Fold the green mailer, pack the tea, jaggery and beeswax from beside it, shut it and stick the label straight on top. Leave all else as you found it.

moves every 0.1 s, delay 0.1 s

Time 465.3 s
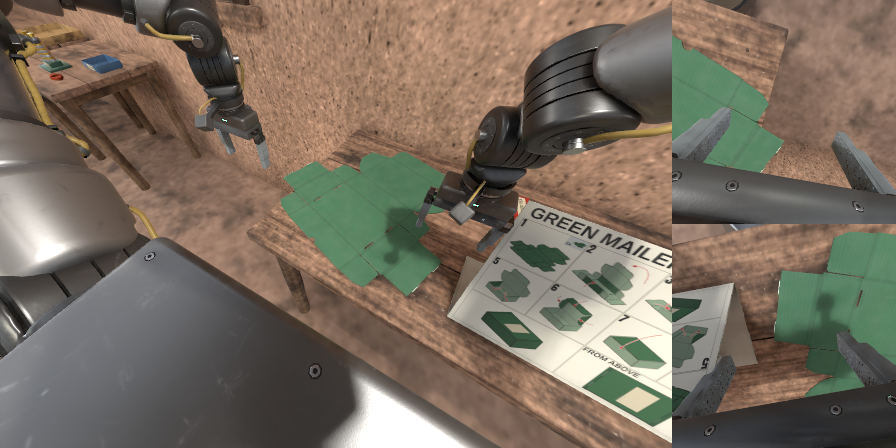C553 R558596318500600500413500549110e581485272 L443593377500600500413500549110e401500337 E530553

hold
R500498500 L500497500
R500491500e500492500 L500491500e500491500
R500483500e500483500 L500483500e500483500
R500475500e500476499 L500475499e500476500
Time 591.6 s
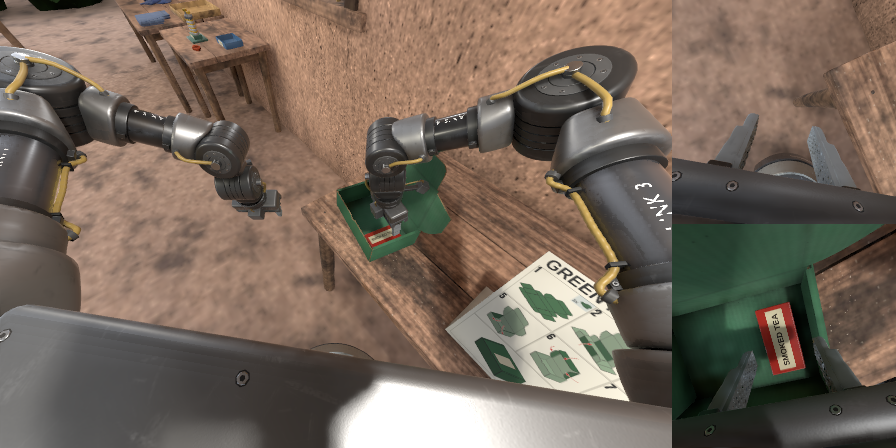C555 R541633346522597510536501407067e574532323 L450636358501593536600499499054e397540334 E508555

R527469445498515502500e533463486
R528469443497515502500e535469485
R528469443496515501500e530464482
R529471445494515499500e526465481
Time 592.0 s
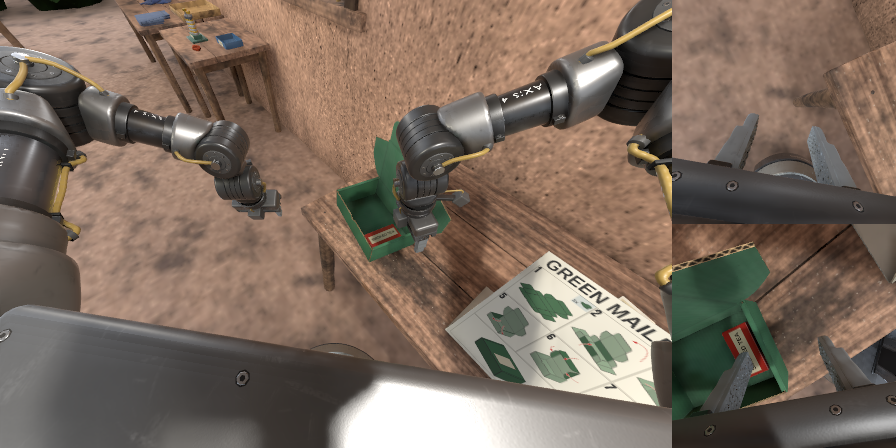C555 R550622327521598504519500402071e584522319 L450636358501593536600499499054e397540334 E508555

R533474455494515499500e531470478
R538480469495515500500
R547487490498516501500
R555494508501516501500
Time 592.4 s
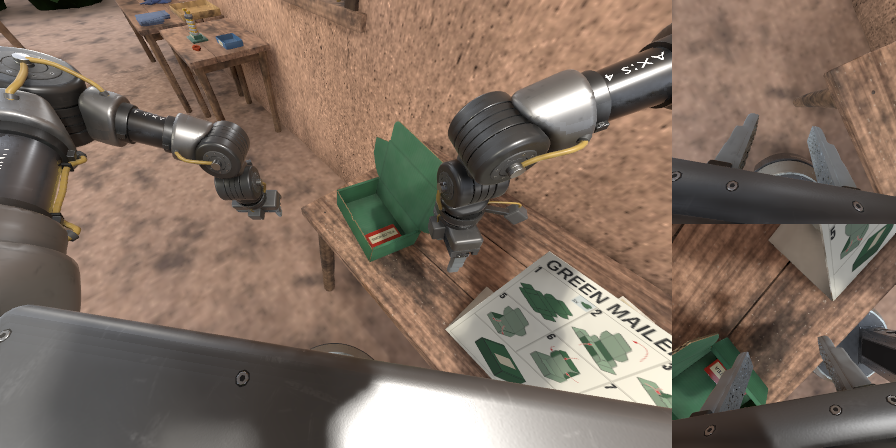C555 R567612312520598494496494400071e603509308 L450636358501593536600499499054e397540334 E508555

R560499521502515500500
R562501526501514499500e543506475
R560502525499514499500e533507479
R561503522498514498500e526508483
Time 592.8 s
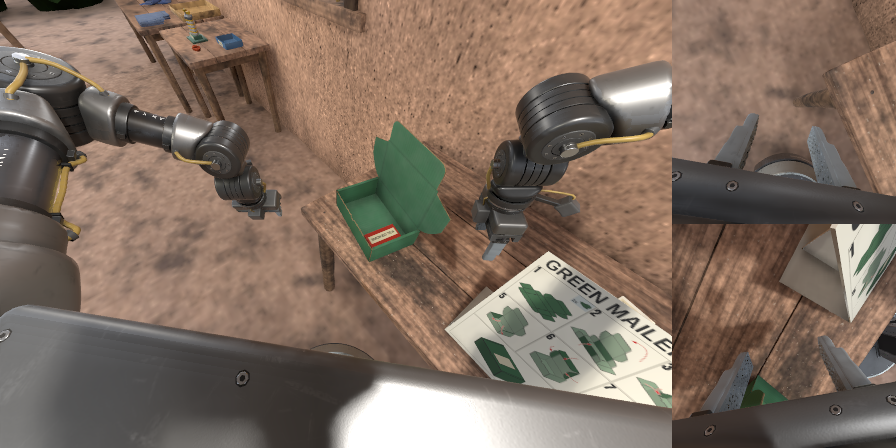C555 R591612321518598491476495403071e621512298 L450636358501593536600499499054e397540334 E508555

R562507514498514498500
R563511504497514497500
R562515492497514497500
R562518485497514497500
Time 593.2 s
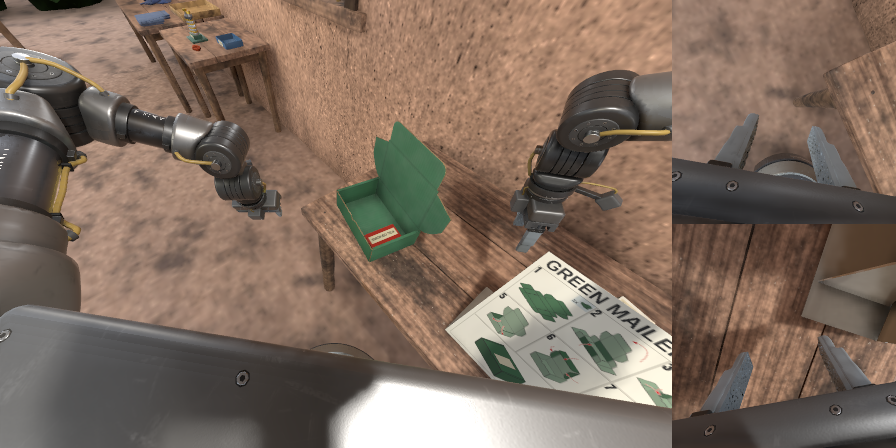C555 R615616323518597483457492410071e631517291 L450636358501593536600499499054e397540334 E508555

R562520480498514497500
R561520480498514497500
R561520479499514497500
R562519479499514496500
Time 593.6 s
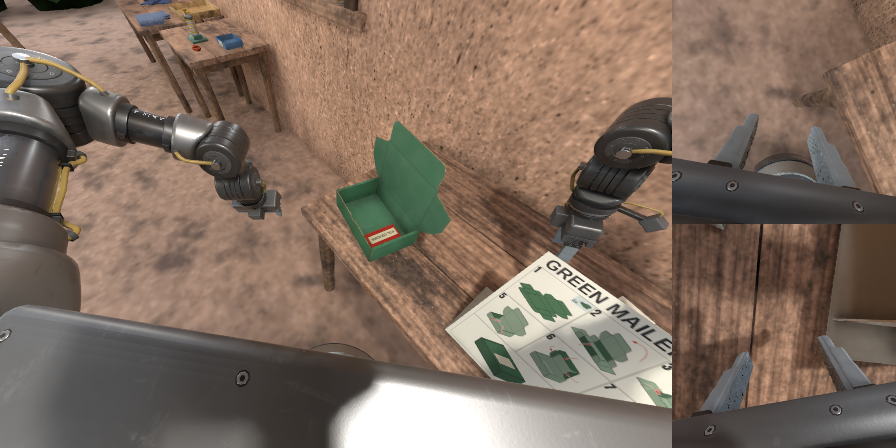C555 R637623316517596477442491419071e639524285 L450636358501593536600499499054e397540334 E508555

R562518478500514496500
R561518478501514497500
R560518478501515497500
R560518478502515497500e513523483
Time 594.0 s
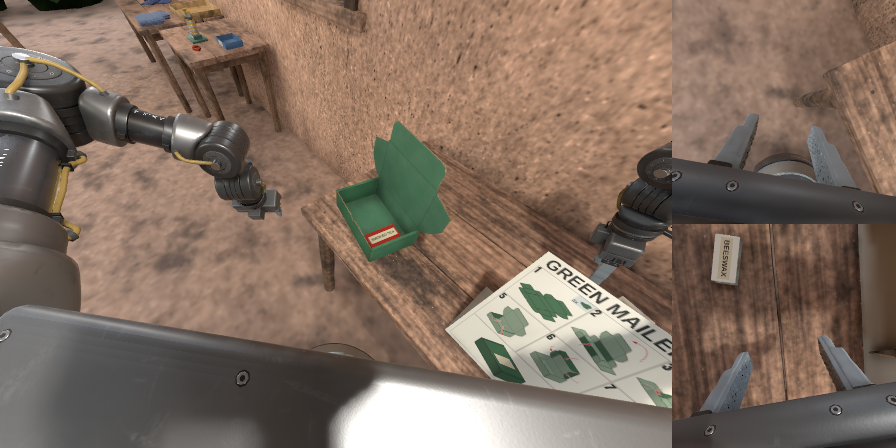C555 R665631306516595473425494434071e648533274 L450636358501593536600499499054e397540334 E508555

R561518478503515498500e513527481
R560517477505515499500e512528481
R560517476506516499500e509529486
R555515478506515499500e504528495
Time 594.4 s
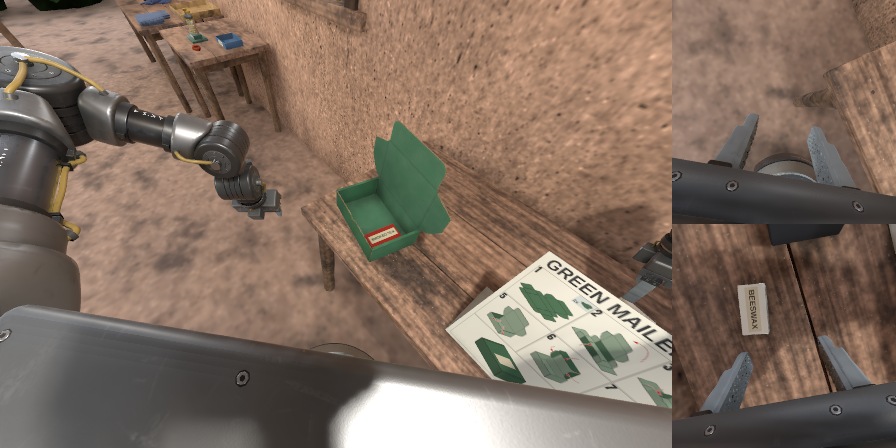C555 R686637298512596475414497449071e652541269 L450636358501593536600499499054e397540334 E508555

R536510485504510499500
R515504496
hold
hold
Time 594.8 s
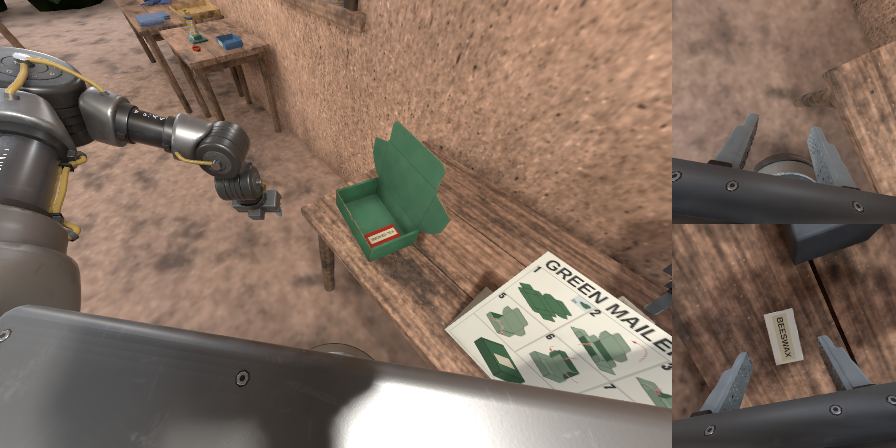C555 R698641293510597478409500459071e653549268 L450636358501593536600499499054e397540334 E508555

R499499500
hold
hold
R501517498
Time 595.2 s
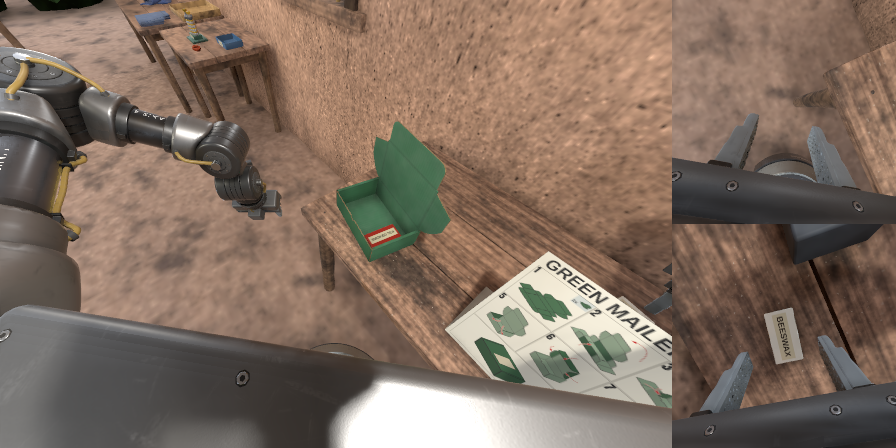C555 R698641293510597478409500459071e653549268 L450636358501593536600499499054e397540334 E508555

R503532496501499500494
R504539495e497530504
R503533497501500500486e496529504
R501528498e495525506
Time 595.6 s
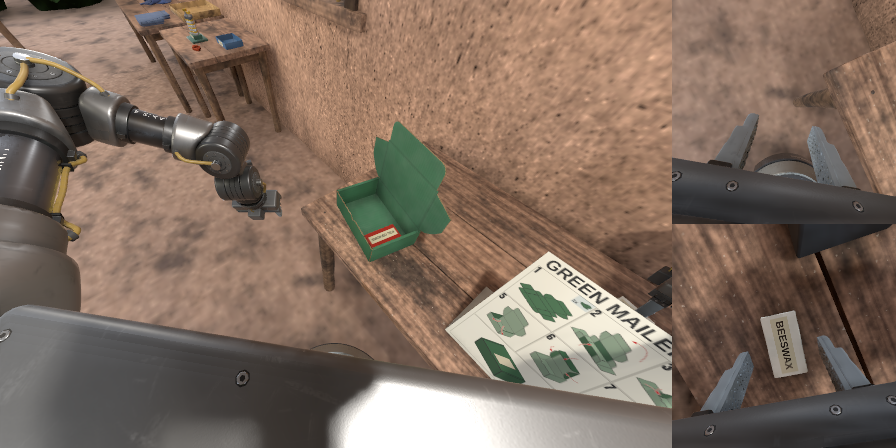C555 R699654291510597478409500459058e651559269 L450636358501593536600499499054e397540334 E508555

R500522500
R499513501
hold
R500500500
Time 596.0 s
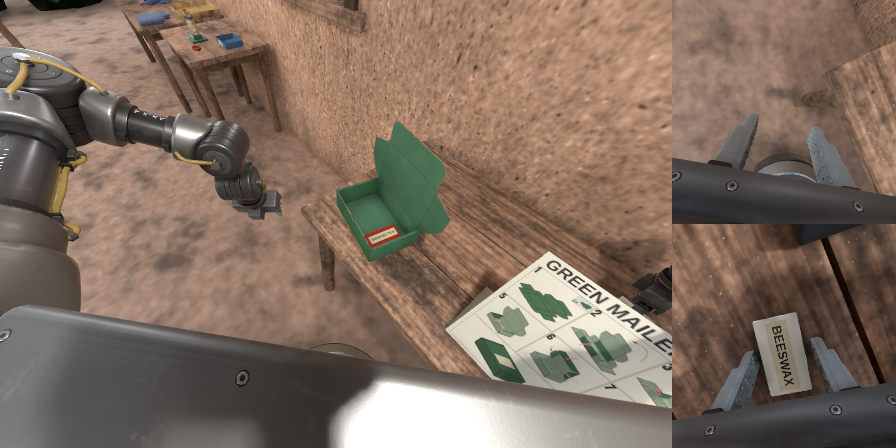C555 R699660291510597478409500459057e650564271 L450636358501593536600499499054e397540334 E508555

hold
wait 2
R500500500500500500497
hold
hold
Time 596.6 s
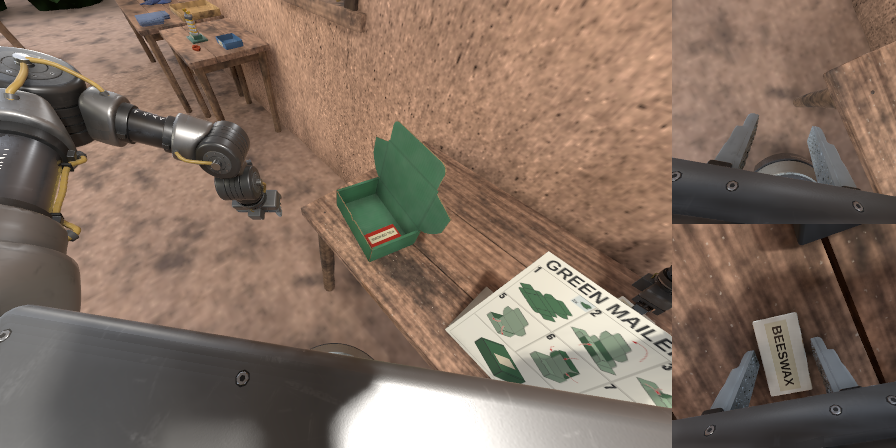C555 R700660291510597479409500459057e650564271 L450636358501593536600499499054e397540334 E508555

R500499500500500500497
hold
R500499500500500500497
R500500500
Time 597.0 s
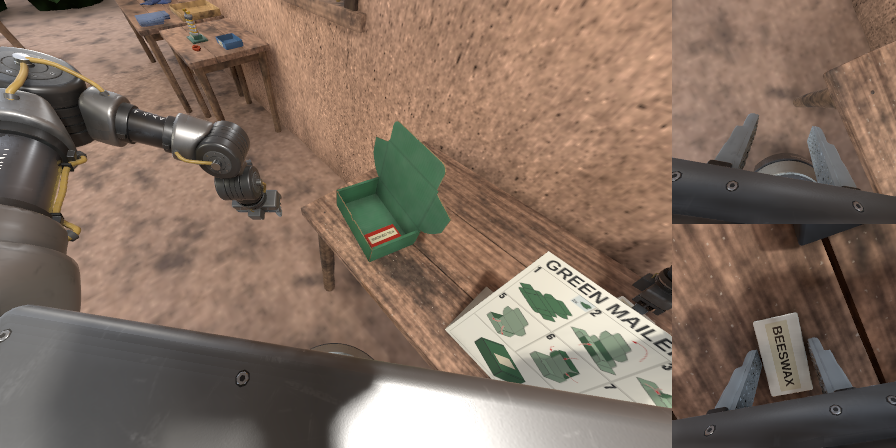C555 R700660291510597479409500459049e650564271 L450636358501593536600499499054e397540334 E508555

R500500500500500500497
hold
R499500500500500500497
hold
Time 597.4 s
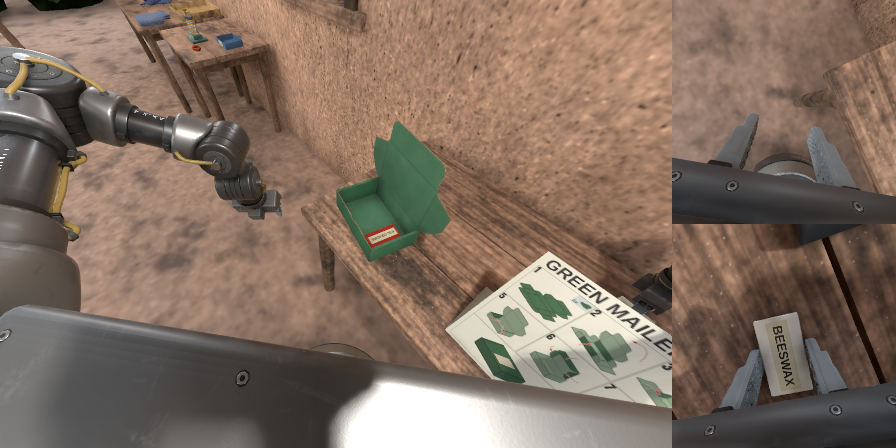C555 R700660291510597479409500459046e650564271 L450636358501593536600499499054e397540334 E508555

R500500500500500500497
hold
hold
R499496500
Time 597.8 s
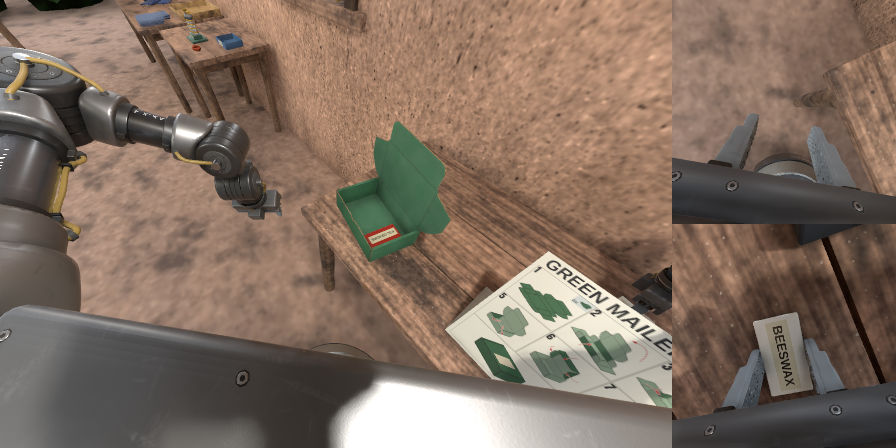C555 R700660291510597479409500459043e650564271 L450636358501593536600499499054e397540334 E508555

R493478503
R484460508502501500500
R465458516504502501500
R449469523505503502500
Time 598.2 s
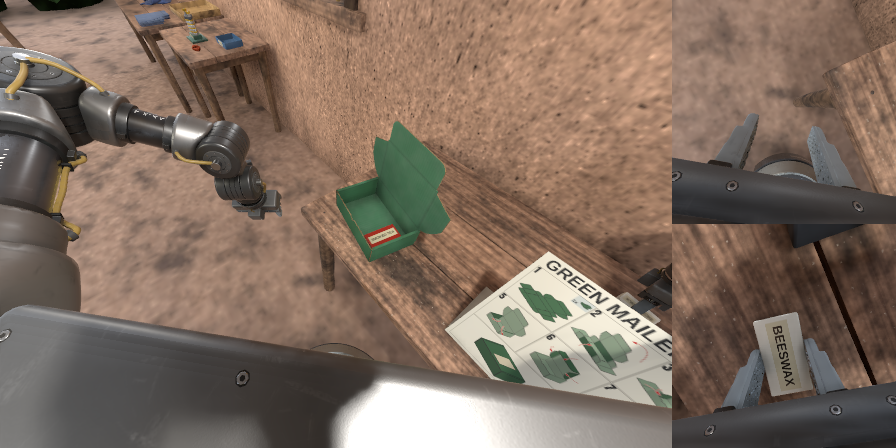C555 R695650294510598480409501460043e654554263 L450636358501593536600499499054e397540334 E508555

R440477528506503502500
R439480529506501503500e503483492 Le500501500
R437480528505498503500e499482500
R437480527504495503500e497482508
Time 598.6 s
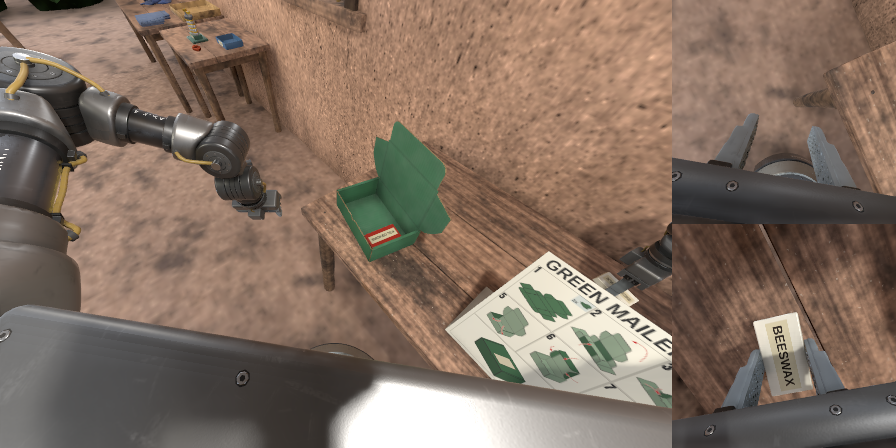C555 R672641304507599488408502462043e656547259 L450636358501593536600499499054e397541334 E508555

R437480526503494503500e495485514
R437480527503493503500e492483520
R437480526503492502500e488479526
R437479525503491501500e486480528
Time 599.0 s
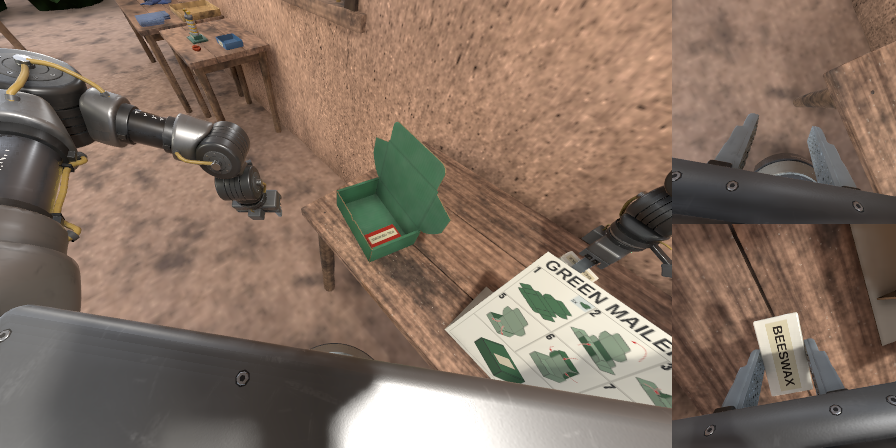C555 R651634314505600493411502455043e655543263 L450636358501593536600499499054e397541334 E508555

R436476524502489500500e482479533
R437476522502488499500e477474536
R438474521501487498500e472471539
R439474518501486498500e466466539
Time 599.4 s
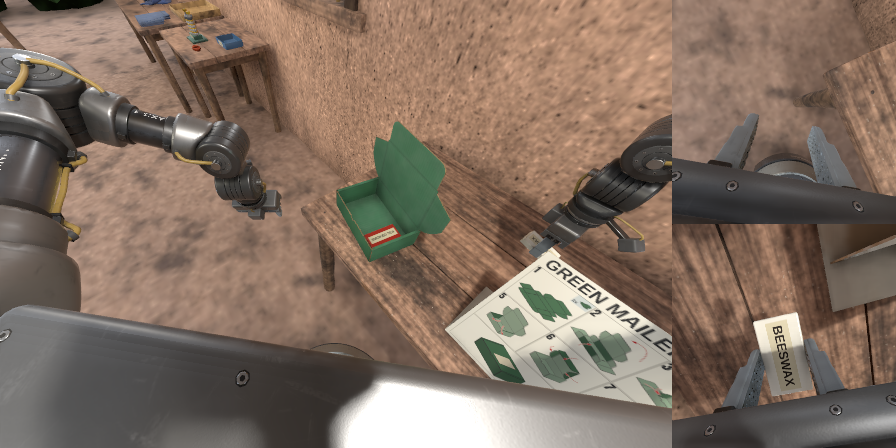C555 R623623324507600498419505441043e645530280 L450636358501593536600499499054e397540334 E508555

R439476511500485497500e464468537
R440480500499484496500e463473534
R440485487499483496500e462477530
R440490478498482496500e456473529
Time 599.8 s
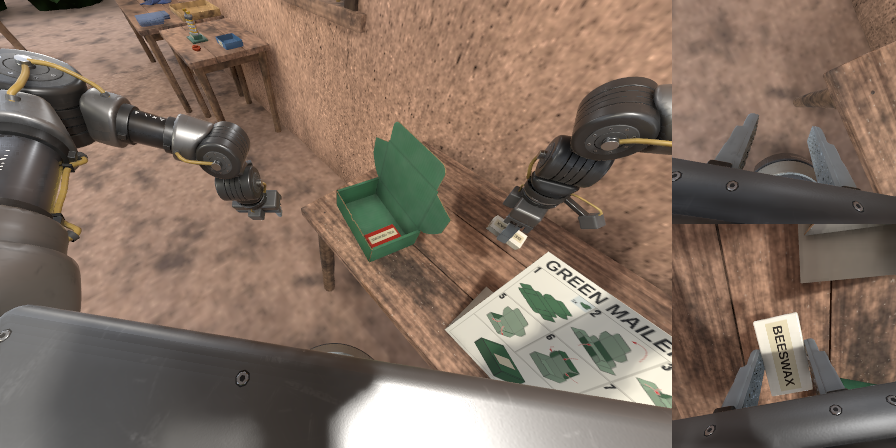C555 R598614327513599500434508425043e630519293 L450636358501593536600499499054e397541334 E508555

R439493471497480496500e450475531
R439495469495480496500e446482532
R439498473493479497500e443489532
R443502483492479498500e442497530
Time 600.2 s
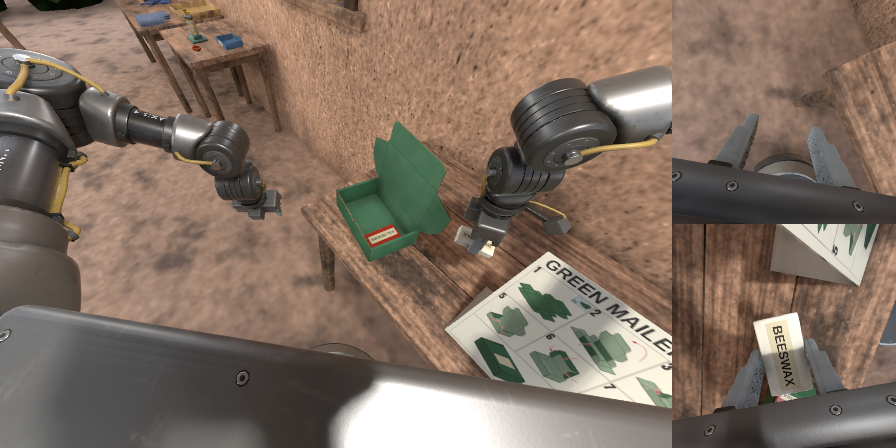C555 R574612316519598500457508410043e608511306 L450636358501593536600499499054e397541334 E508555

R450508504495479498500e446504527
R458515526499479499500e453511523
R466521544501479499500e460517520
R469523555502479499500e463520518
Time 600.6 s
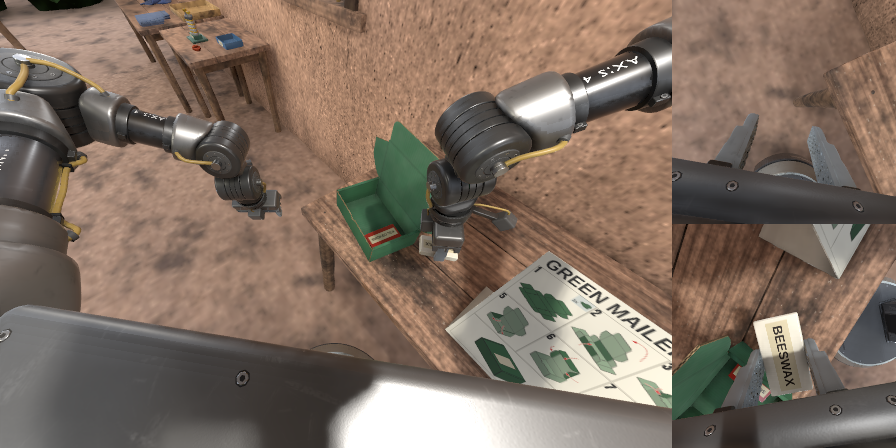C555 R555615320522598501485504401043e588514316 L450636358501593536600499499054e397540334 E508555

R471524560501479499500e463523516
R472524560499480499500e462524514
R472525560499480499500e462529513
R472525561499480499500
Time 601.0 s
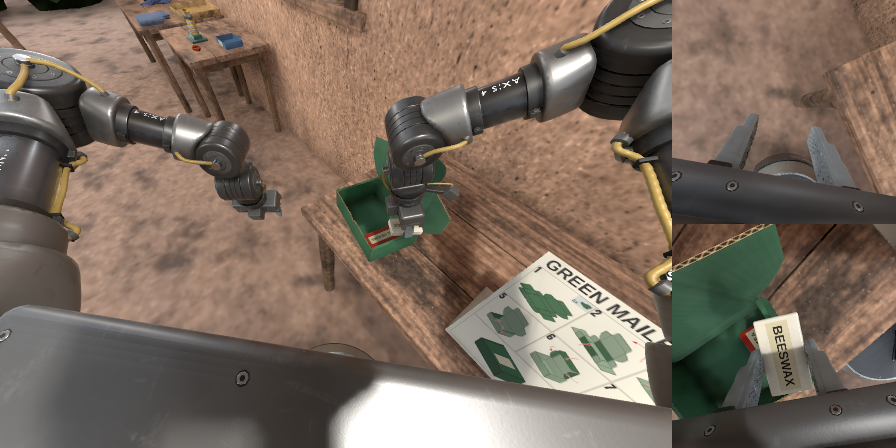C555 R543625343522597506514503401043e572524322 L450636358501593536600499499054e397540334 E508555

R472525560499480499500
R474523557499481498500e454534504
R483515538500487499500e471527502
hold
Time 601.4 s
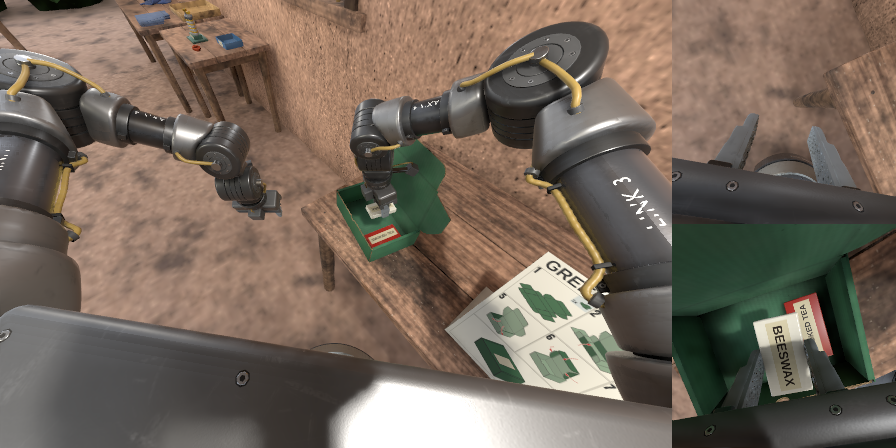C555 R533634363522597509537500407043e558534324 L450636358501593536600499499054e397540334 E508555

hold
R502499500
hold
hold
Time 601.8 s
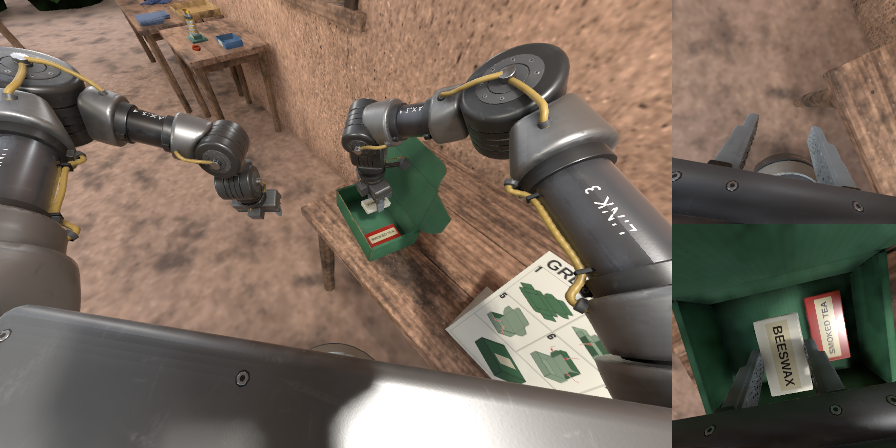C555 R531635367522597510541500409043e555537324 L450635358501593536600499499054e397540334 E508555

R501515501
R502529501
R502538500500501500500e497535502
R501535501e496534502
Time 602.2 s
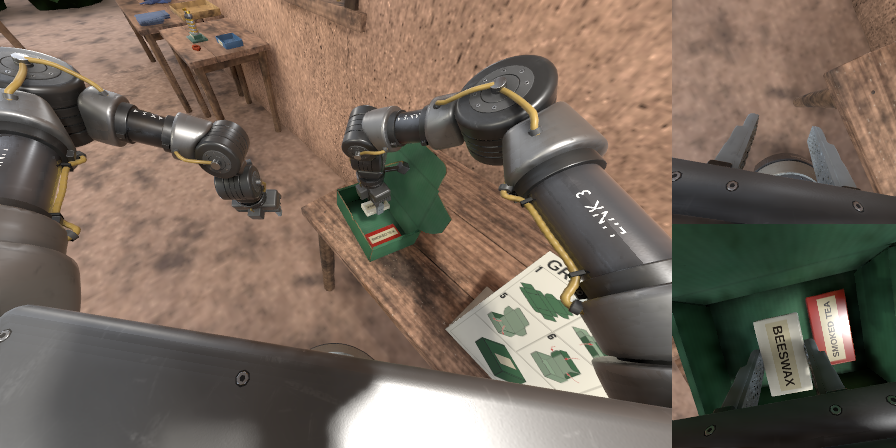C555 R532642367522597510541500409043e555545325 L450636358501593536600499499054e397540334 E508555

R500533500e495531500
R500530500e495528499
R500523500e498525499
R500518500500500500507
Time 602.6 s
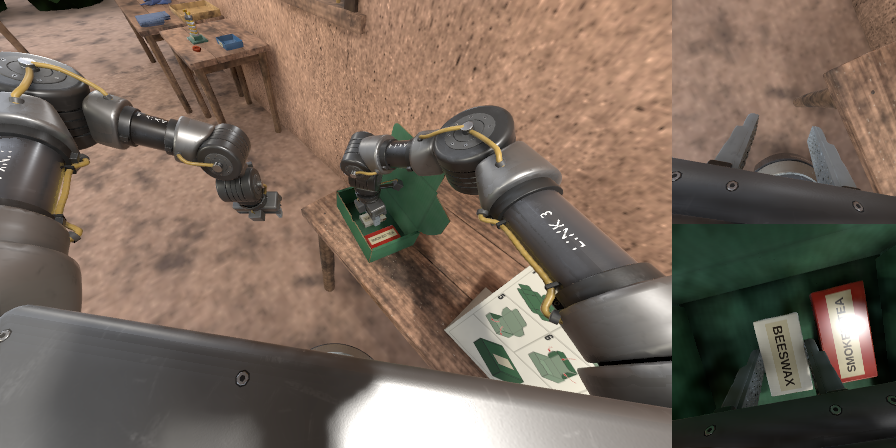C555 R532657367522597510540500408043e553558324 L450637358501593536600499499054e397541334 E508555

R500510500
hold
R500499500
hold
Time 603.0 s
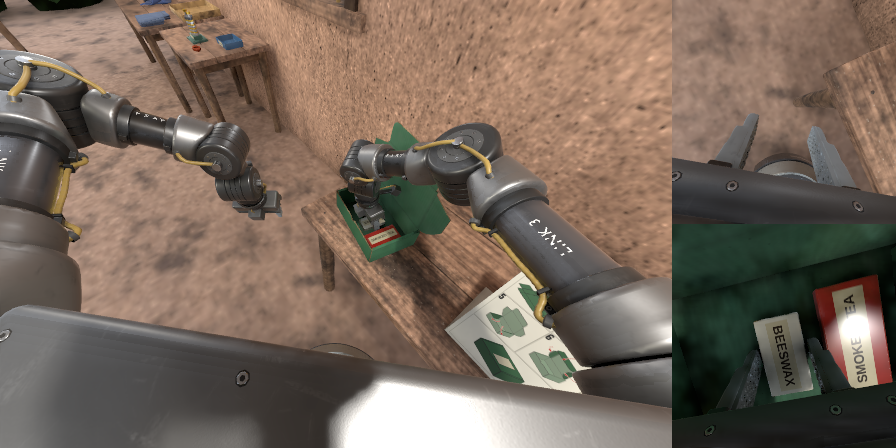C555 R532660367522597510540500408050e553560324 L450637358501593536600499499054e397541334 E508555

hold
hold
R500474500 L506477495500500500503
R500449500500500500503 L512455490500500500506
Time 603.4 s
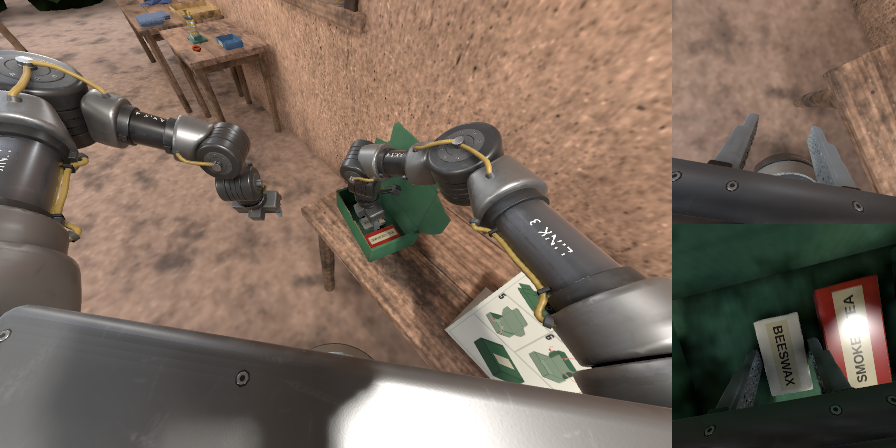C555 R532658367522597510540500408050e554558324 L451635357501594535600499500054e397539334 E508555

R500431500500499500500 L517440487e515452497
R501432498500497500517e511449500 L517441485e516450494
R500433499499493500500e508442495 L516441486e517444489
R499434500499489500513e507442492 L516442487e517440483
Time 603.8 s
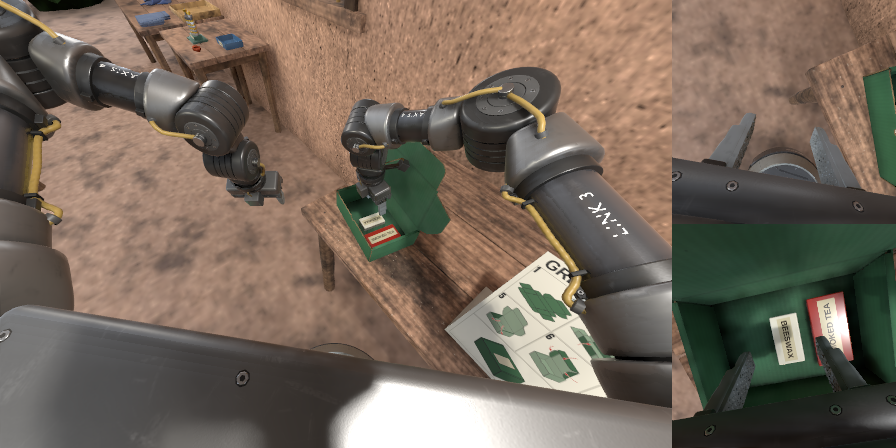C555 R532630368522597511544500410067e558537324 L457611353501593536600499499060e403519332 E508555

R499435500499486501500e508446489 L515443487e514444480
R499434500499486501500e506445485 L515442486e510452478
R500434500499486501500e503446482 L516442487e510451473
R500435501499486501500 L515445488e511451469
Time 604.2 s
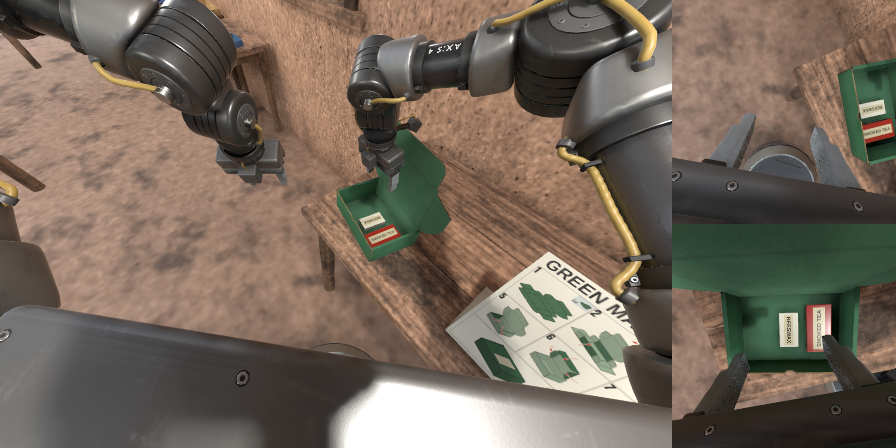C555 R531604368518597514561500421080e561514318 L463587347501593536600499500060e407498323 E508555

R507442501499486501500 L510465492e508467477
R516450502499486500500 L505486496
R530465503499486500500
R543478506500486500500 L500501502
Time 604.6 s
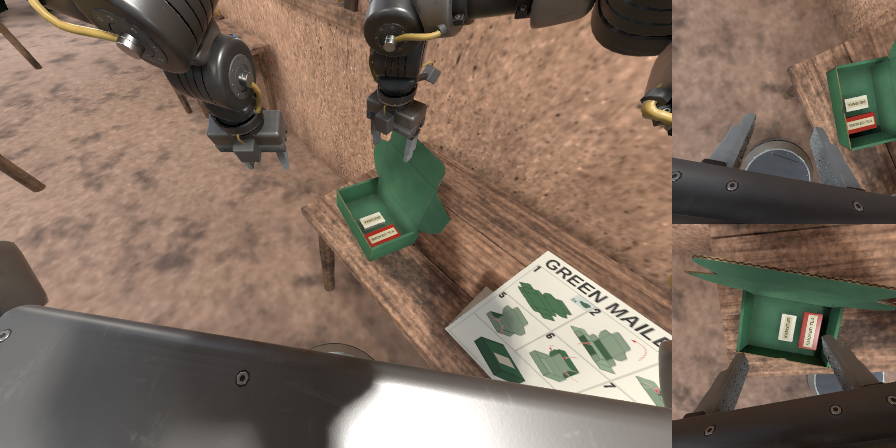C555 R537583368515598516575500434080e567500312 L466578345501593536600499500060e410489317 E508555

R556490506500486500500
R563497505500486500500
R566500504500486500500
R565500505501486500500
